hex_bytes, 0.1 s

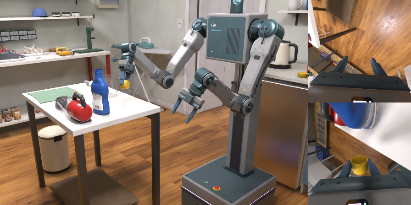R -171 400 1570, -12 89 -44, 33 46 83, 48. L 117 474 1251, -50 87 -4, 76 41 -50, 70. Camera 1389, 0 31 95, 100 1 0

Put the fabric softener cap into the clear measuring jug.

8C28A075F7FE8497D3A718078627E07497FD7FA5D0
